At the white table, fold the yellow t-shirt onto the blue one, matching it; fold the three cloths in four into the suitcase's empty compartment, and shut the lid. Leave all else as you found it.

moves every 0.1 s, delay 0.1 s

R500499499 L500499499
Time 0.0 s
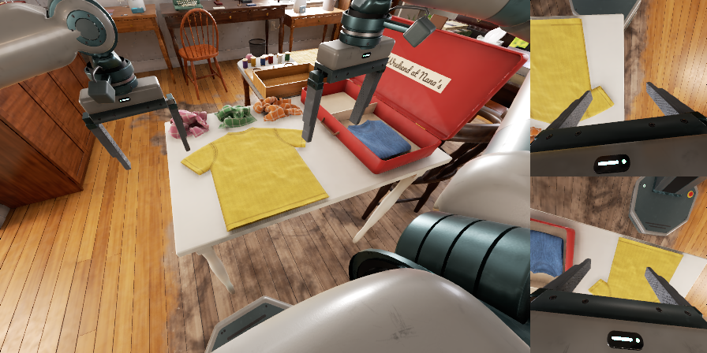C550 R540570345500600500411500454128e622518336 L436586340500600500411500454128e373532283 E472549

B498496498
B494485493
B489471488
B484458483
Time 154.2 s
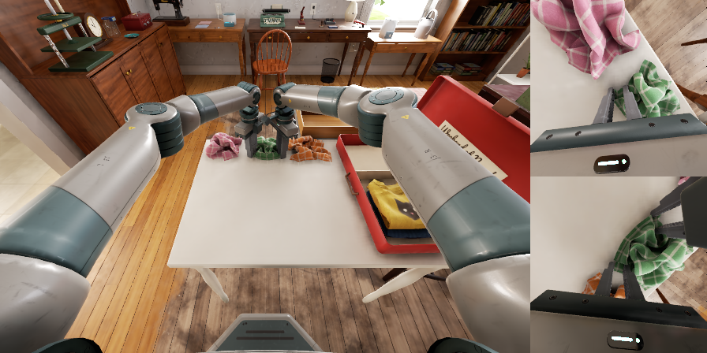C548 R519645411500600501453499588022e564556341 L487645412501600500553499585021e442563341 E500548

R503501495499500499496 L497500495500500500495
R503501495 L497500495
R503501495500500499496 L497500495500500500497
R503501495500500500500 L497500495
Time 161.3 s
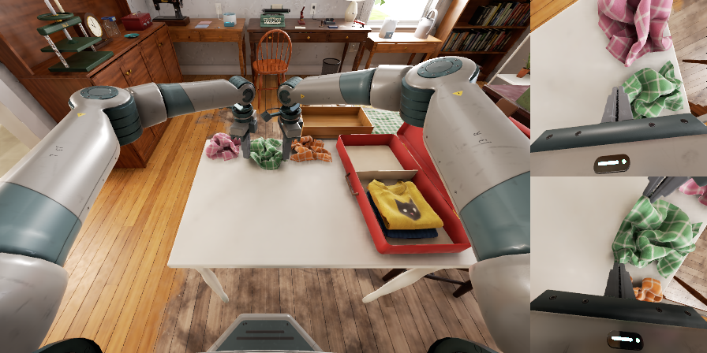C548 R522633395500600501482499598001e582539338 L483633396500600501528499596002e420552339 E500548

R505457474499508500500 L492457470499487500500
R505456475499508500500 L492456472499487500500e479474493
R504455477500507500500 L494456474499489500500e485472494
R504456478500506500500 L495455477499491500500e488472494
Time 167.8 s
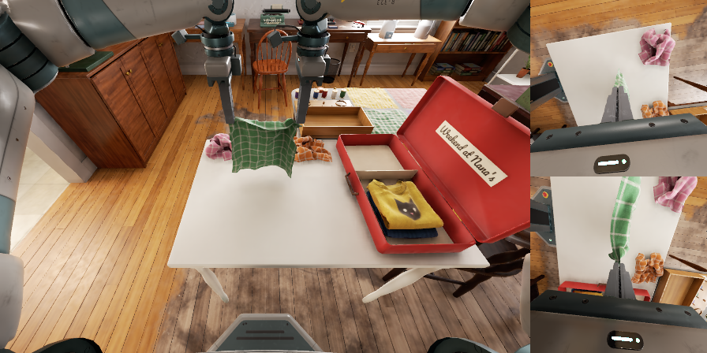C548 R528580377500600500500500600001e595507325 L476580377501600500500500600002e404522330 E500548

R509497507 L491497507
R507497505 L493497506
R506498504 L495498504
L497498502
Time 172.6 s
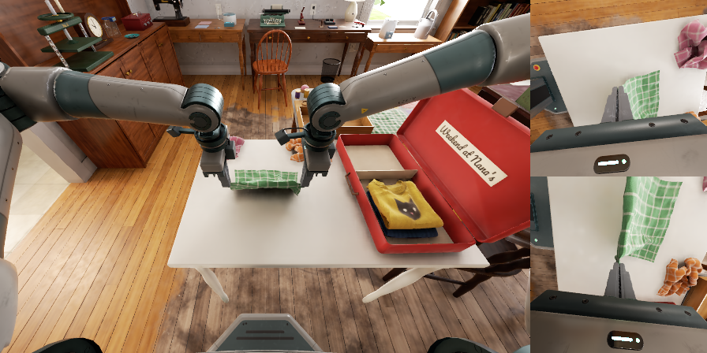C548 R531617345500599512500488599001e608516324 L472617345500599513500487599002e389538327 E500548

R500521463503500500500 L500521463503500500500
R500519466503500500500 L500519466e503511503
R500515473 L500515473502500500500
R501511479502500500500 L500511479
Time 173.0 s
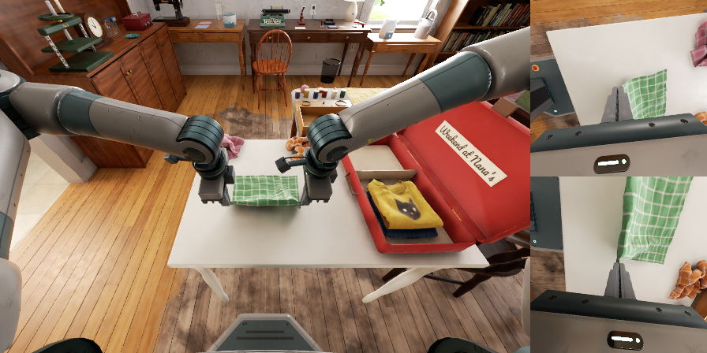C548 R531624334500599516500484599001e607519326 L472624334500599516500484599002e389542327 E500548

R501506487
hold
hold
L499500498
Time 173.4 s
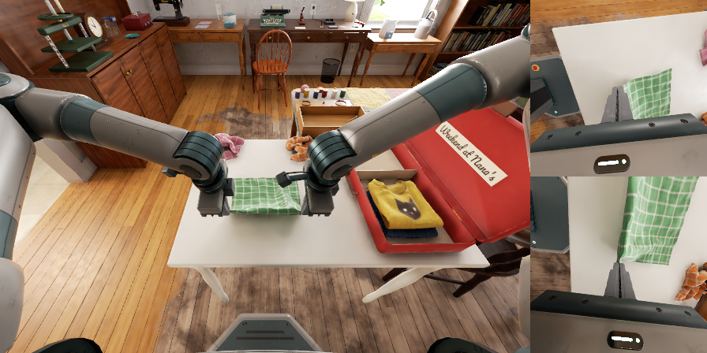C548 R531627329500598518500482598001e606521327 L472627329501598517500483598002e390543328 E500548

hold
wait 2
R500496501499500499500 L500496501499500501500
R500493505497500499500 L500492505498500501500
R500487510495500499500e502489496 L500487510495500500500
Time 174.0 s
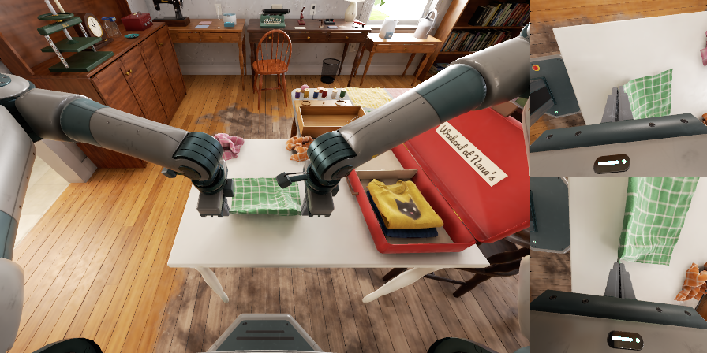C548 R531627329500598517500483598001e606521327 L472627329501599517500483599002e390544328 E500548

R500484515493501500500e504488494 L499484515493500500500
R500484520491501500500e504490495 L499484520491500500500
R499487524490500500500 L499486525490500500500
R500491528488500500500 L499491528488500500500
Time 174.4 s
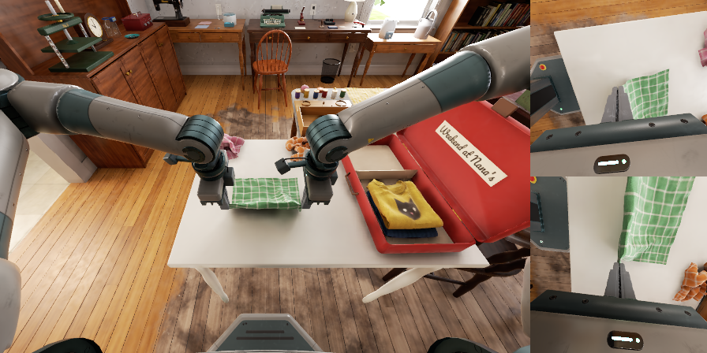C548 R531623334500600509500491600001e607518325 L472622334500600509500491600002e388540327 E500548

R500496531487500500500 L499496531487500500500
R500499532486500500500 L500500532486500500500
R500502532486500500500 L500502532486500500500
R500504531486500500500 L500504531486500500500
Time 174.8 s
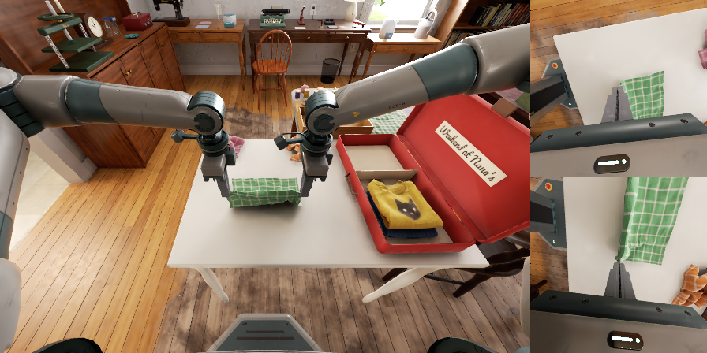C548 R531621344500600495500505600001e606522327 L472621344500600494500506600002e390542328 E500548

R500507530486500500500 L500507530487500500500
R501511529487500500500 L500511529487500500500
R500516528487500500500 L499516528488500501500
R500520526488500500500e475530516 L499520527488500501500e529518512
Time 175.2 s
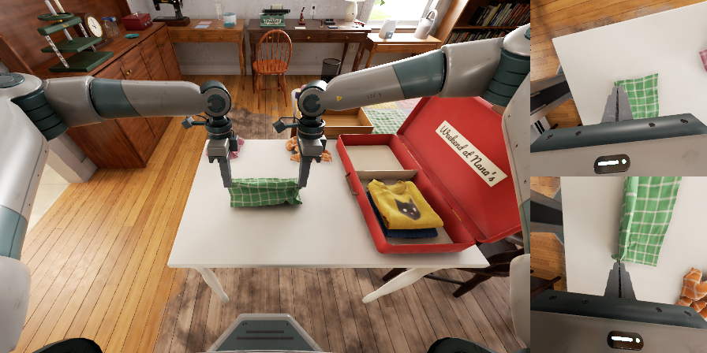C548 R531623353500598481500519598001e603527330 L472623352501598481500519598002e395545331 E500548

R500522525488500500500e472532516 L500523525488500501500
R501523525487500500500e468534516 L500523525487500500500
R501523524487500500500 L500523523487500500500
R501524523486500500500 L499523522486500500500
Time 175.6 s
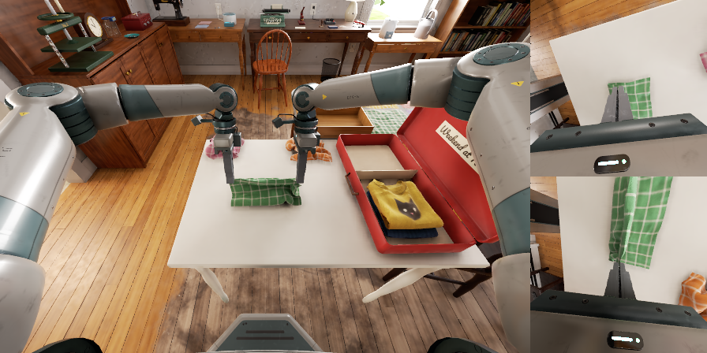C548 R531631362500594465500535594001e592540336 L472631362500594465500535594002e406553335 E500548

R500524521485500500500 L499524521486500501500
R500523518486500499500 L500523519486500501500
R500521515487500499500 L500521516487500501500
R500517511490500499500 L500517511490500500500
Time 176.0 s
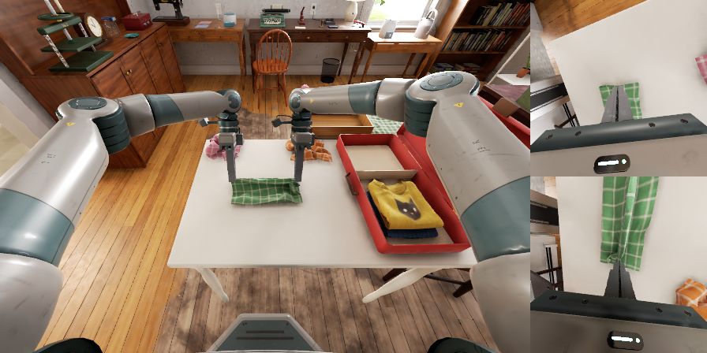C548 R531638368500588452500548588001e583549339 L472638368500588452500548588002e416560338 E500548

R500512507492500500500 L500512507493500500500
R500507503 L500507503496500500500
hold
hold
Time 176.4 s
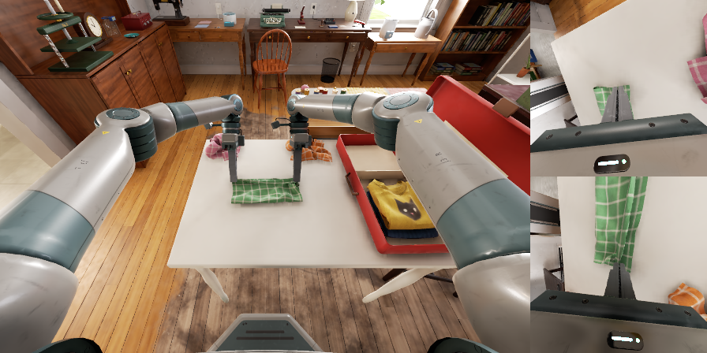C548 R531643372500582443500557582001e572559340 L472643371501582443500557582002e428566339 E500548

R501499499 L499499499
hold
hold
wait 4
R501499498501500500514 L500498498501500500513
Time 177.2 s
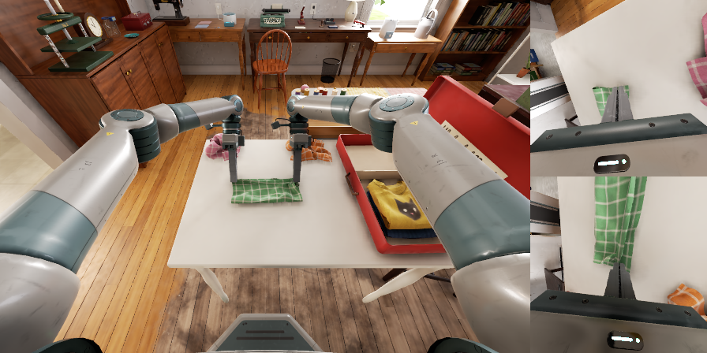C548 R531643372500582443500557582001e572559340 L472643372500582443500557582002e428566339 E500548

R501498497502500500515 L500498497502500500514
R500498497507500500500 L500498497506500500500
R500499497511499500500 L500499498511500500500
R500499498515500500500 L500499498515500500500
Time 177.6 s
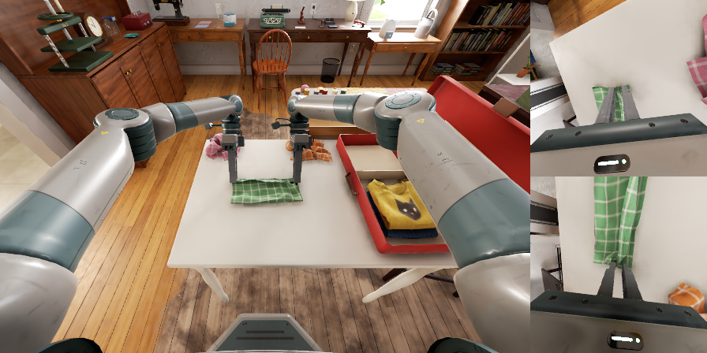C548 R531643372500584446500554584016e574557340 L472643371500584446500554584016e426565339 E500548

R500499498517500500500 L500499498517500500500e468485495
R500500499518500500500 L500500498517500500500
R499501499518500500500 L500501499518500500500
R500502499518500500500e521478494 L500502499518500500500
